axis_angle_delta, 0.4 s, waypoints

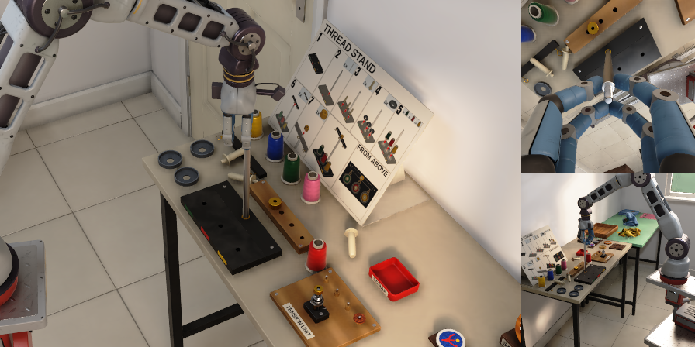R 454 -539 237, 0 0 -100, -97 26 0, 8, tips 16 -11 146, 18 13 146, -18 6 144, -18 -5 144. Camera -892 -281 1363, 73 -17 -66, -20 -98 3

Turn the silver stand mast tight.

position: 0.1 0.2 1.8; rotation: -0.10 -0.03 -0.99 0.6; gripper: 1.0; thumb: 0.0 -0.1 -0.1; index: 0.0 0.0 -0.1; middle: 0.0 0.0 -0.1; ring: 0.0 0.0 -0.1
